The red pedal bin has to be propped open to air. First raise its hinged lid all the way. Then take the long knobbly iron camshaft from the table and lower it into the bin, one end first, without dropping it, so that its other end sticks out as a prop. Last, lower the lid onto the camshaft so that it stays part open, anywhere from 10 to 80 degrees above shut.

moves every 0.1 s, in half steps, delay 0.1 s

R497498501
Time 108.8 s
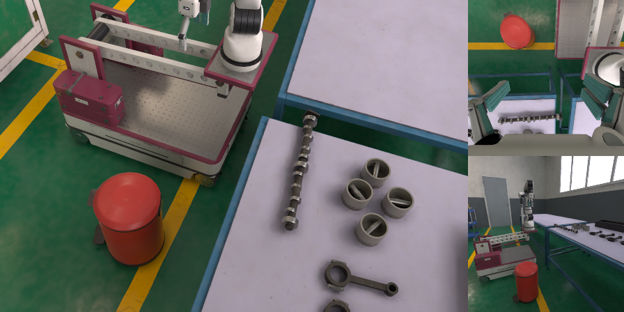C554 R495707499500600500534500594120e535650576

R492508499498506499500
R482522497496514498497
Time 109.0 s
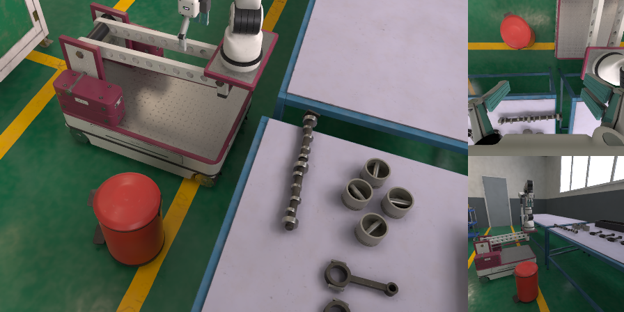C554 R495707498500600500535500594120e535650576

R467544491493524497500
R454564485489536495500
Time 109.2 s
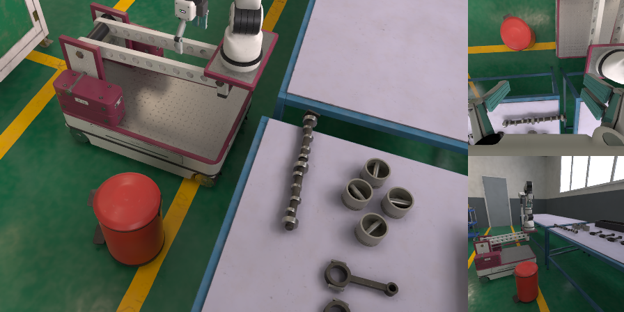C554 R492711498501600498541501591120e535650576

R444578483488544493497
R439586481487548490494
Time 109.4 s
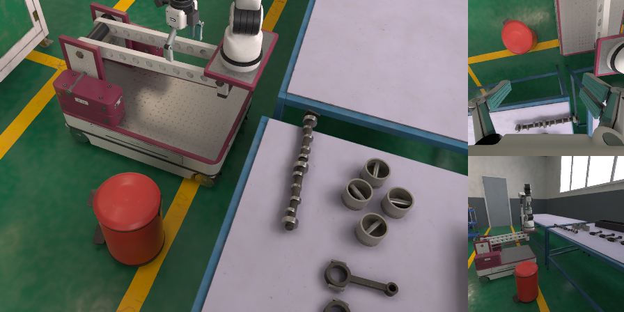C554 R487719496503600494555504584115e534650573

R436590482485550489500
R436592482486550488500
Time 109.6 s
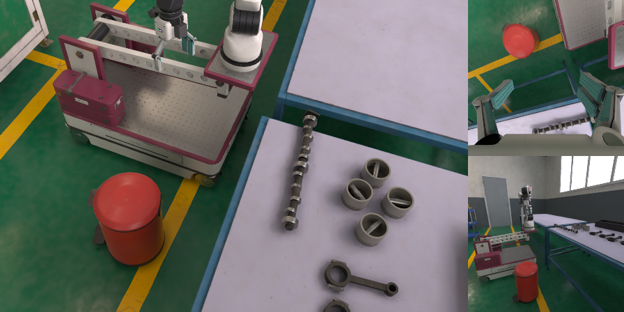C554 R480729493505599488570505572111e533651567

R435590480486550486500
R435590480488550486495
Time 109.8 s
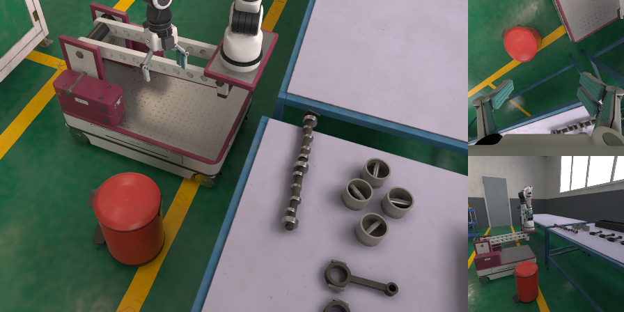C554 R473740491508598482582504557111e531652560

R437590480489550485500
R435590480487548484497
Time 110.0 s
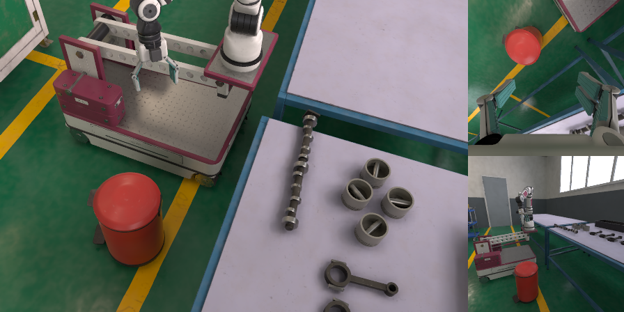C554 R466750489509597477592501540106e527655551

R435592480488548482500
R437592480489548480500
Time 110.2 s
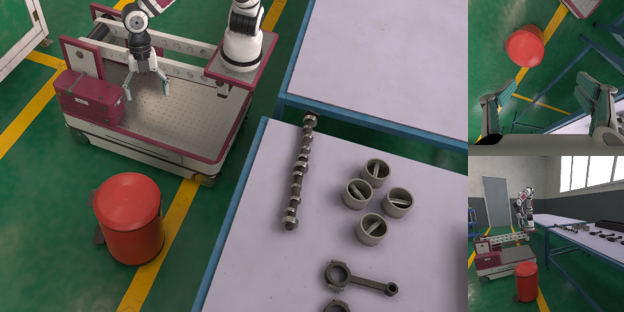C554 R459760486511595471597496523103e522659543

R437590480489548478497
R435590480490548476495
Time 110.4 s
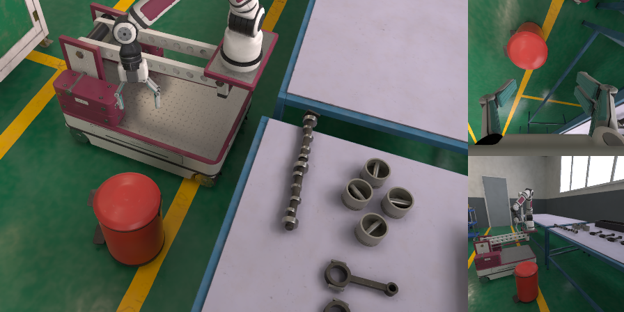C554 R454768485512594467599490509103e514664535

R435590480490546476500
R436592478489546474497
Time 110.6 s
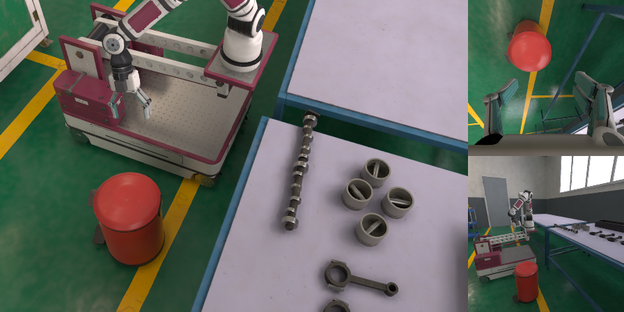C554 R445781482515591460597479487098e506671529

R437590478490546472500
R437590480492544473500
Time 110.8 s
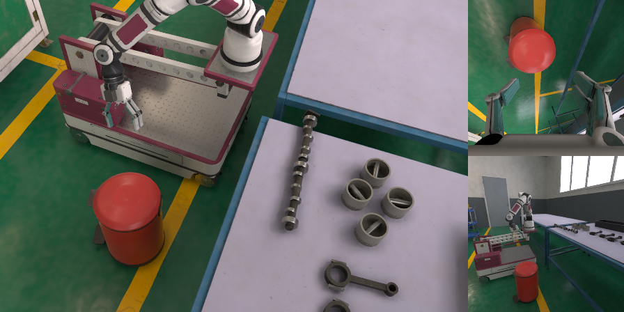C554 R438792480517588455591468472095e496680524

R436590478493542471500
R436592478491542468495
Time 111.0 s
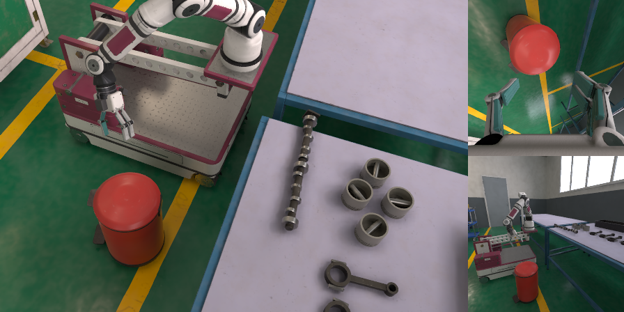C554 R431802477518585450581458458095e487689521

R436592478491544468500
R437590478492542466500
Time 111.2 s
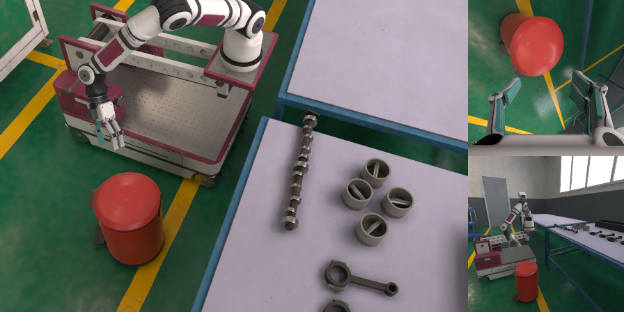C554 R424812475520581445567448447090e478701520

R437588478493540465497
R436590478495540465500
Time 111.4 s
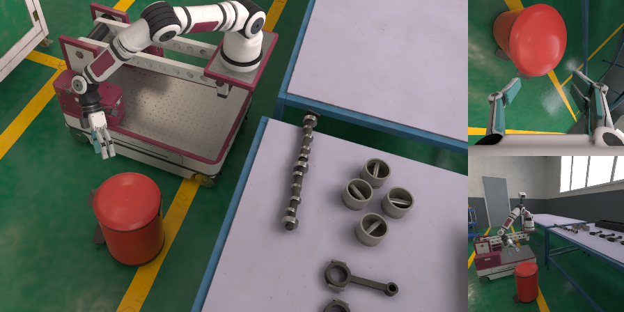C554 R417823473522577440551439439087e470713520

R442584478495532470500
R449574483495522481500
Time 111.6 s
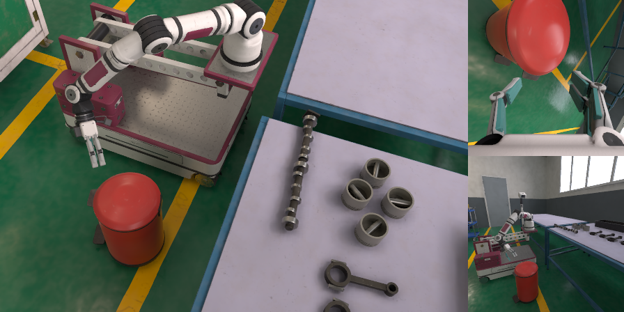C554 R410833470523574437533433434087e463727523

R460554488496512490500
R474534489
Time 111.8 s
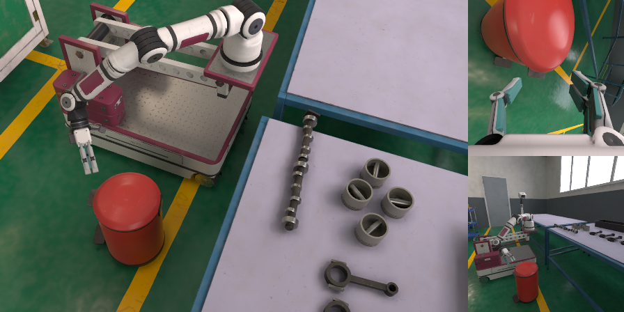C554 R405841469524572434524430433087e458740526

R486518492
hold
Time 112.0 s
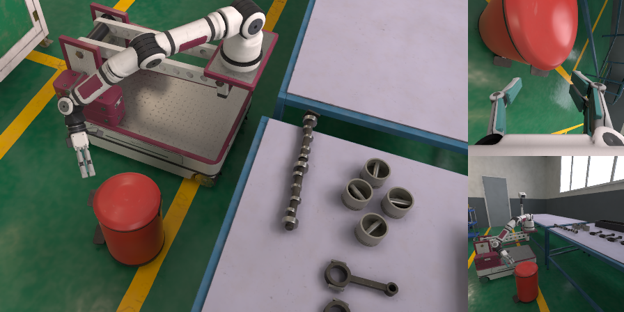C554 R403844468524571434523429433087e456748528

hold
hold
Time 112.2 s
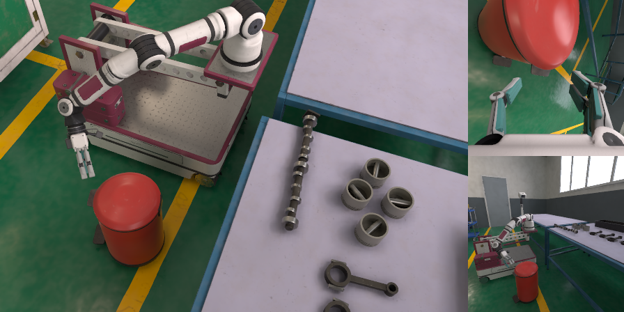C554 R403845468524571434523429433087e456750528

hold
hold
R497494501
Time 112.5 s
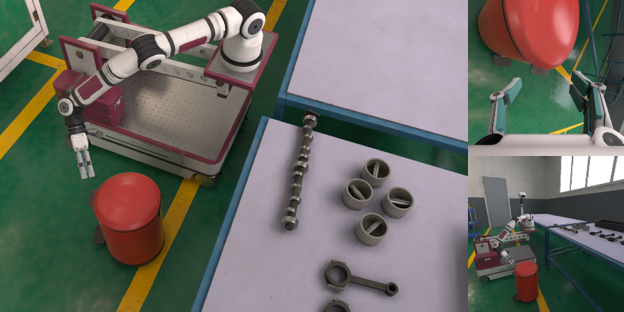C554 R402845467524571433523429433087e456750528

hold
hold
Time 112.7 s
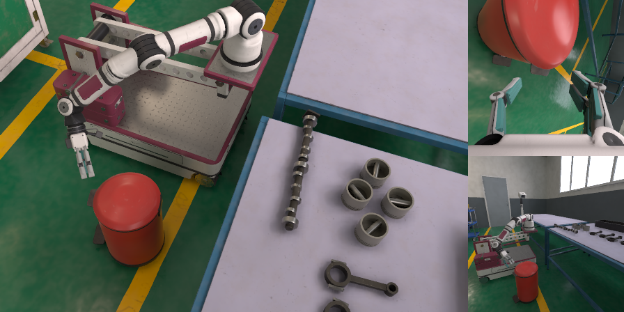C554 R402844467524571433523429433087e456750528

R501498498
R503512488
R504526476
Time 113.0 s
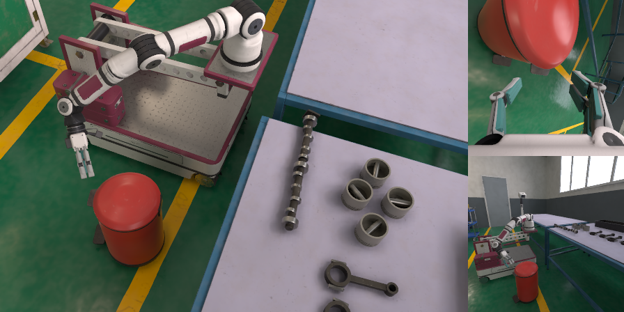C554 R402844467524571433523429433087e456750528

R506540464
R507544457
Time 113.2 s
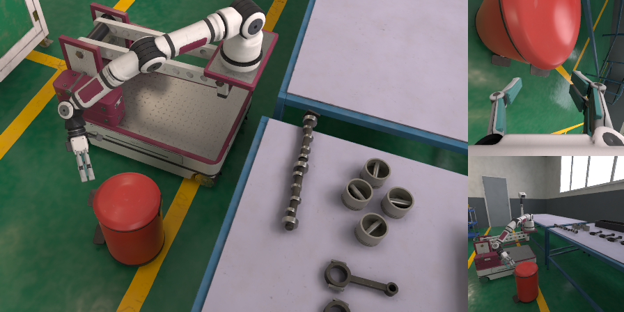C554 R403847465524571433523429433087e456754528

R508544460
R508536464499502502495
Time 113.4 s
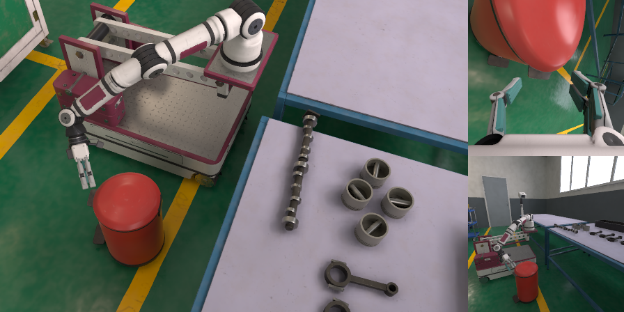C554 R404853460524571434523429433087e457762528

R509518473497502503500
R508498482494500504491
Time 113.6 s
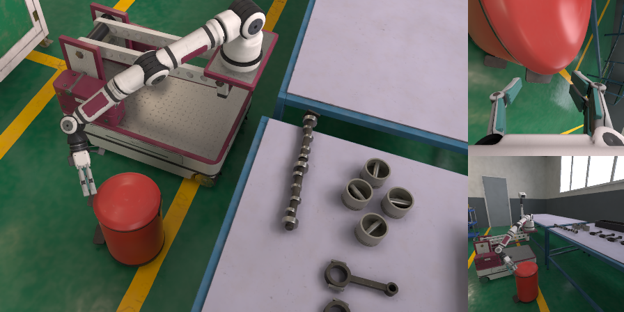C554 R405857456524571434523430433085e459769528

R503470497488500508500
R507442503479498513491
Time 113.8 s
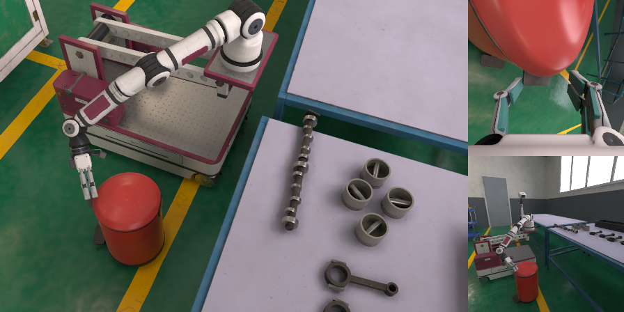C554 R405858454522570433524429434077e459769528

R516420509472496521500
R526406511466492525489e496382500
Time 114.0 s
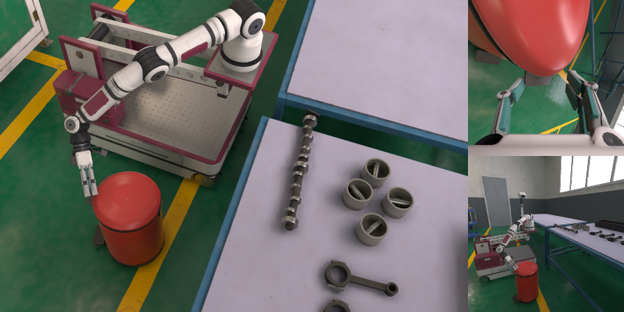C554 R406852455519566428528426439068e458758526

R535400515463488528500e497394512
R544398514460484529489
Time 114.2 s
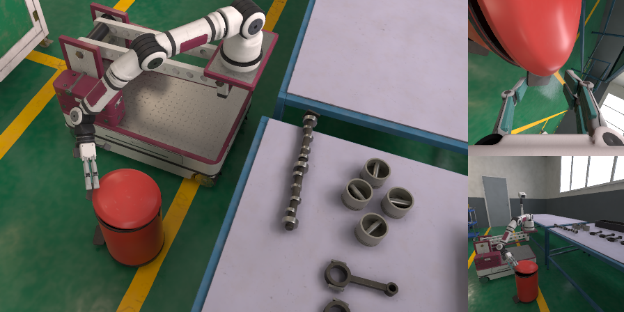C554 R408843456515558420537422450058e457745526

R550402514462480530500
R556408510464476530492
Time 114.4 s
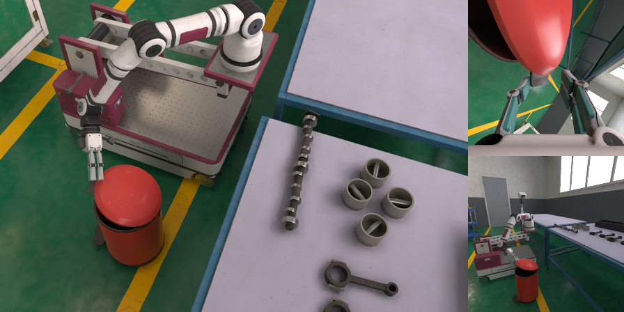C554 R413832458513547413549420464048e457734529

R555420508477464525500
R554432505493454521500
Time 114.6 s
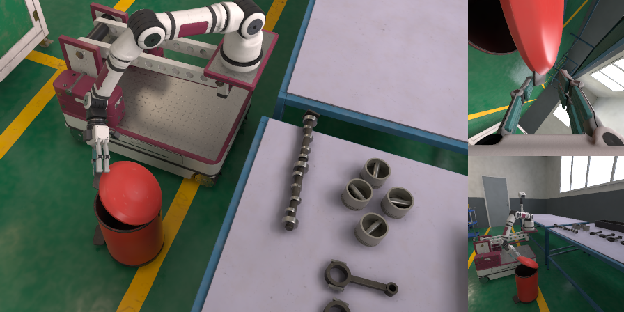C554 R419822459515537408561423479040e457727531

R558442502512456522500
R562446497526464526500
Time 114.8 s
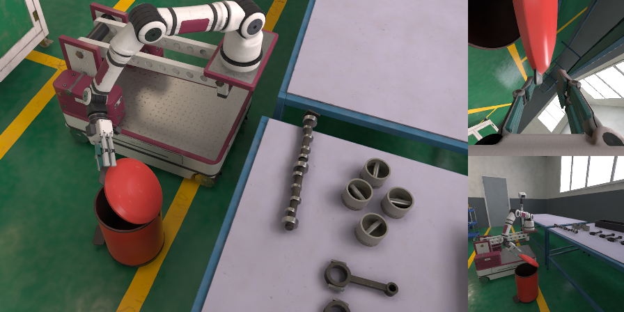C554 R423817459523535409567427489040e458723531

R565450494533470529500
R566452493537474531500
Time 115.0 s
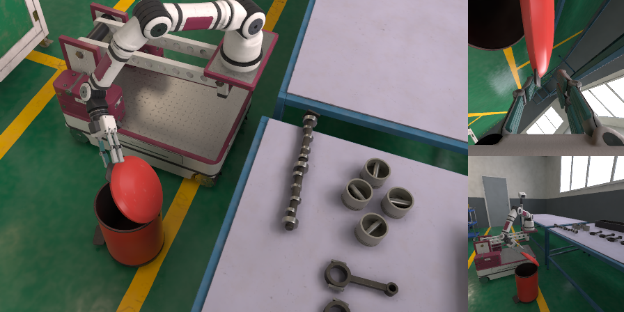C554 R432810459534547418577436496040e464714527

R567456491539478531500
R568458487539480531500
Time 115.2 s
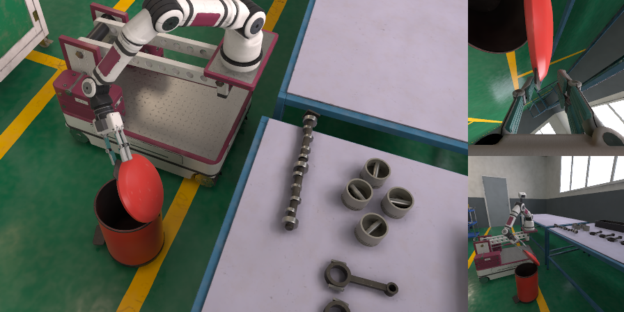C554 R437806458535558426583444496040e474703522

R574464483541482532500
R575470481543484533500
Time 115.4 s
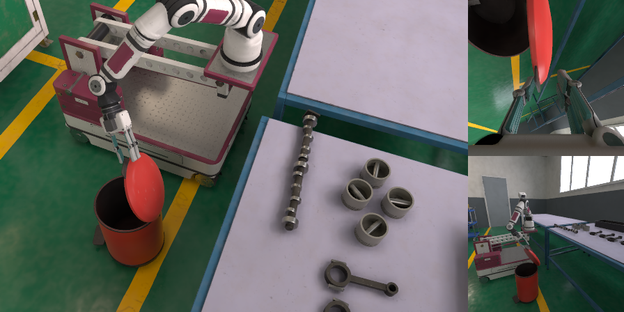C554 R447800457532574441590457495040e485694518

R577478480545488534500
R577486480545490532500e635486450
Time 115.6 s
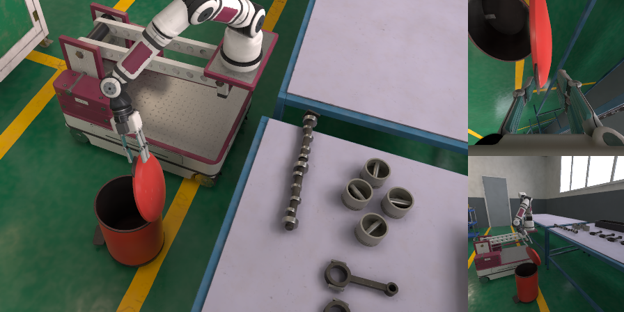C554 R455798455525586456595470496040e499688514

R573492480540494529500e628504451
R564496481536496528500
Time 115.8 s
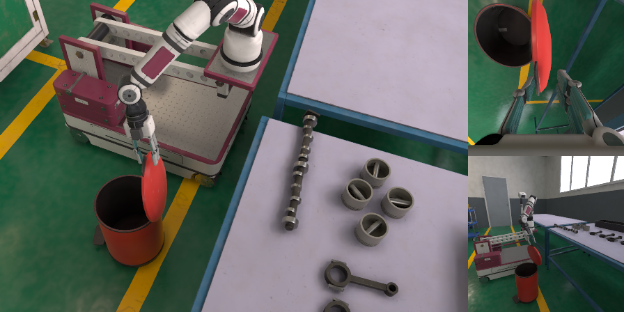C554 R464796453516595472598482495040e513686509

R549498486529498523500
R539500490523500518500
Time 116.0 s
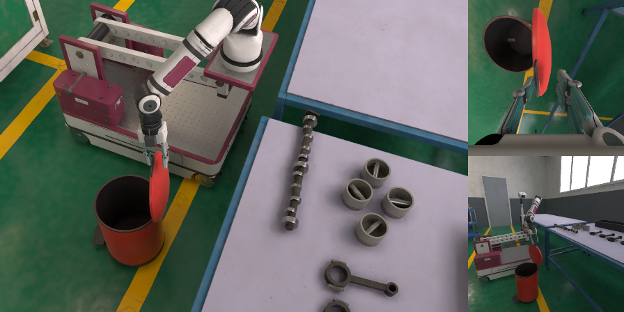C554 R471796451507599485600493495040e525687504

R526502494516502513500
R522502494513500510500
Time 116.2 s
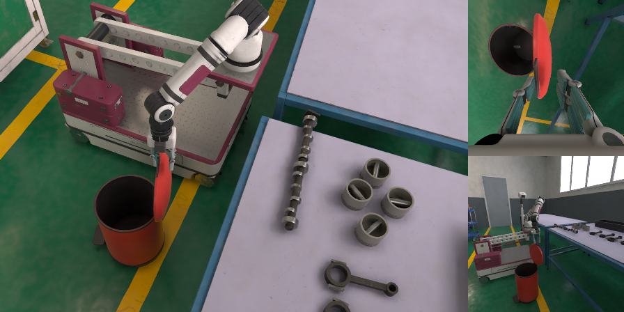C554 R475797450501600492600498495040e533690501

R514500497508500506500
hold
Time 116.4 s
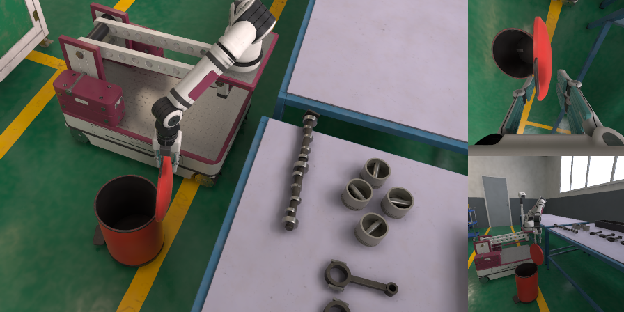C554 R478797449497600498600503495040e538692500

hold
hold
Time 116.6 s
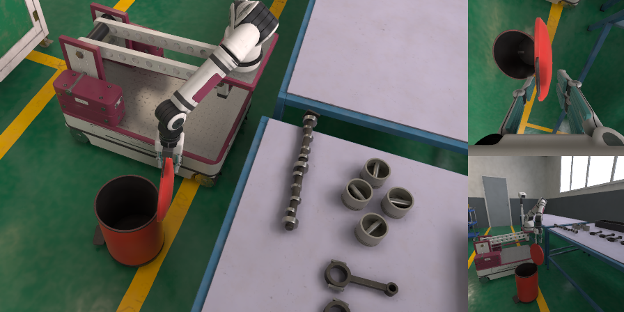C554 R479798449495600500600505495040e539692499

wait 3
R498496504
hold
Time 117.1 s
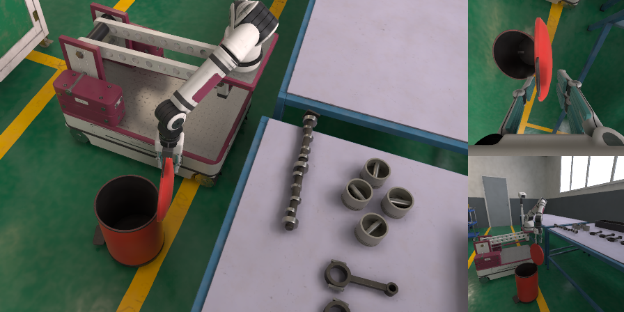C554 R479798449495600500600505495040e539692499

hold
hold
R497476501500500500504
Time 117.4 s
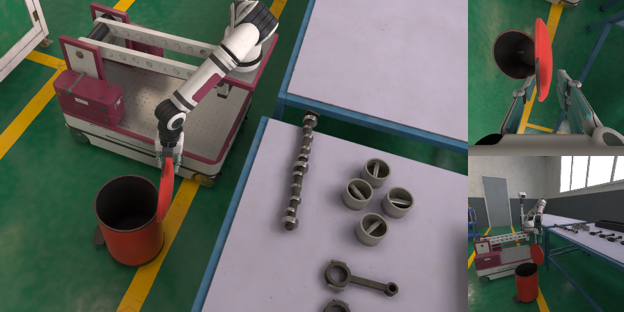C554 R479798449495600500600505495040e539692499

R497450501500500500506
R497420501
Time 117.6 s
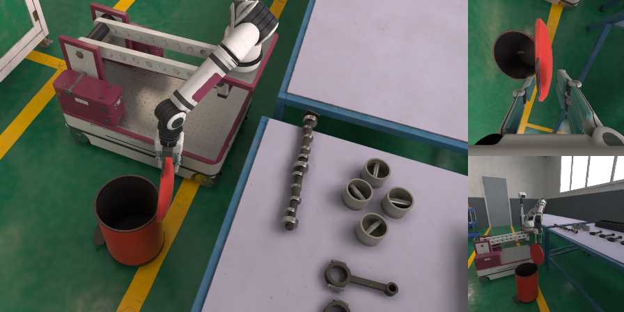C554 R479796449495600500600505495040e539691500

R497398501498500499509
R501382503496504498500
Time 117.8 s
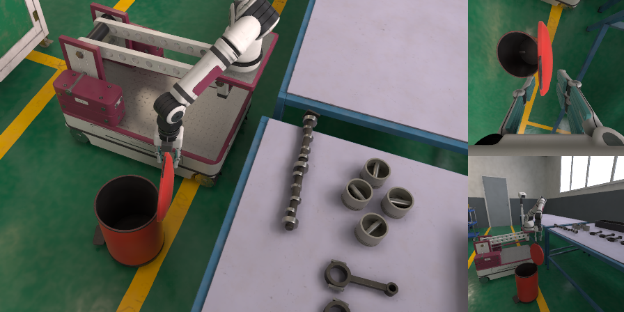C554 R479791449495600500600505495040e539688503

R509378504497506497500e512456540
R535388510497504497500e527454546
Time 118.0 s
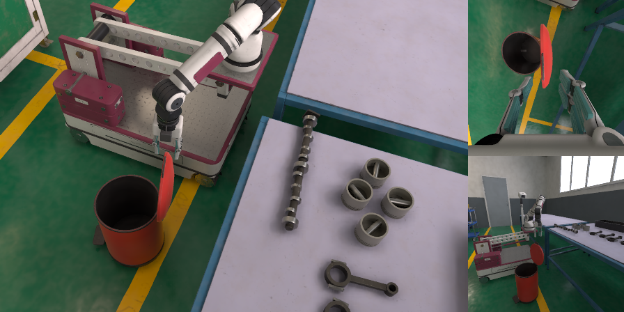C554 R479775449495600499600505494049e540682507

R564406518494504498504
R590436524494506498500
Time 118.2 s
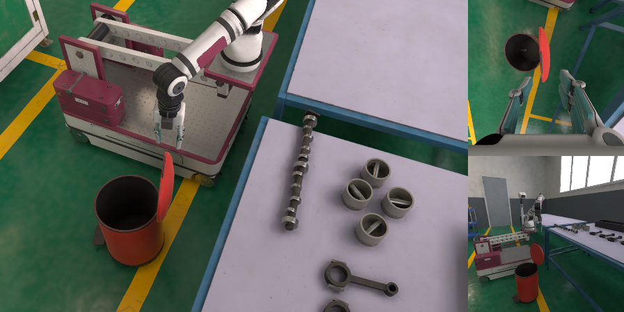C554 R482763450496600498600503492049e543677512

R608462527497506497500
R618484529497504497500
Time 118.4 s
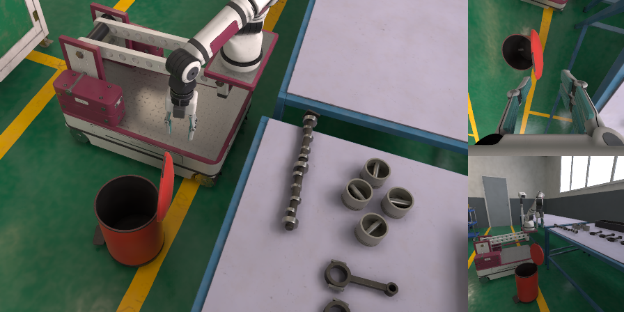C554 R489756452497600495600503491053e548671520

R620494530497504497504
R620500530497504497500e548474563
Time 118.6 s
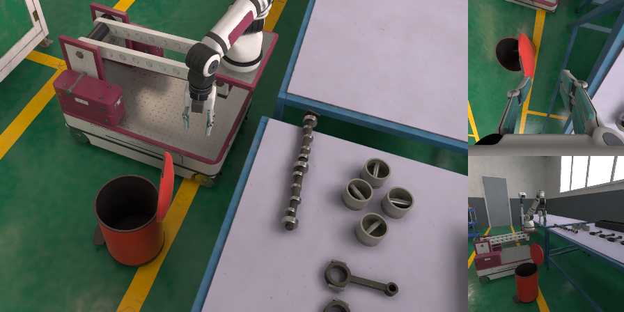C554 R505754455498600494599501488053e554666528

R622500529495504496500e543476563
R618500529495506496500
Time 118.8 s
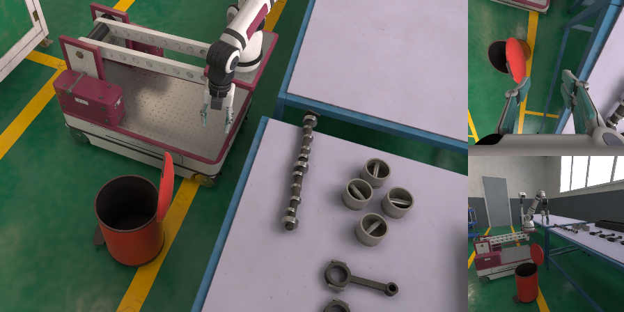C554 R519754459499600492599500486057e560663535

R618500529497506497505
R620502530497504497500
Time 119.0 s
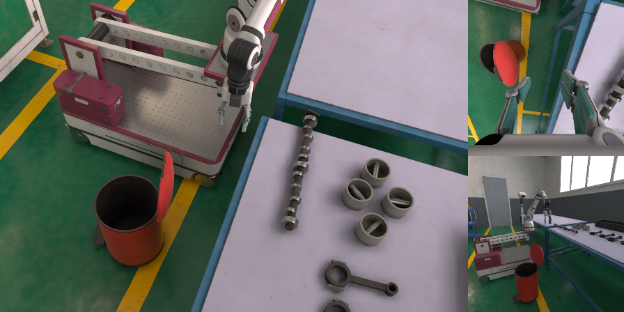C554 R532754462500600490599499484057e563660543

R620500530495504496500
R620500530496504494500
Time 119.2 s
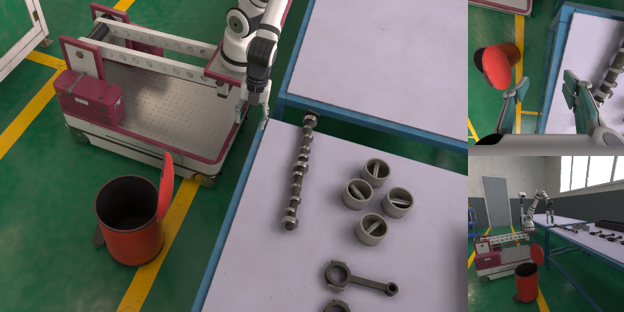C554 R545755465500599489598498483062e566658549

R618500529498504495503
R620500530497504497500
